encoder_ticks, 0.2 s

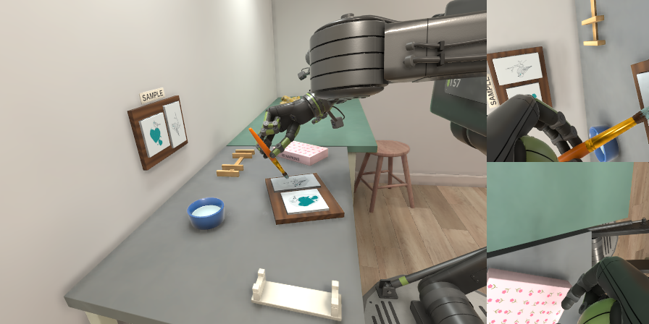R joints 69 91 -71 114 -64 80 -11, 363 -342 119, 50 64 -59, -71 -8 -70, 8, tips 15 30 125, 16 63 125, 7 44 75, -10 40 66, -22 39 59. L joints 90 -1 -104 101 32 -108 49, 484 -15 124, 43 70 -58, -85 52 0, 8, tips 16 -34 124, 25 -56 125, 6 -58 125, -10 -43 56, -22 -42 51. Torso joints 283. Base. Camera 433 568 341, 18 -91 -38, -98 -15 -11
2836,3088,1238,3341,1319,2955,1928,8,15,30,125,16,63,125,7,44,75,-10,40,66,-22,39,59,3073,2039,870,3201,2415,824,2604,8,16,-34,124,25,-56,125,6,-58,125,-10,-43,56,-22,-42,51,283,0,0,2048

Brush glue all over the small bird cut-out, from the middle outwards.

2837,3087,1238,3340,1319,2956,1929,9,15,30,124,15,64,125,6,44,75,-10,40,66,-21,39,59,3038,2031,883,3229,2388,775,2610,0,18,-51,119,22,-48,122,6,-50,121,-10,-43,56,-22,-42,51,282,0,0,2048
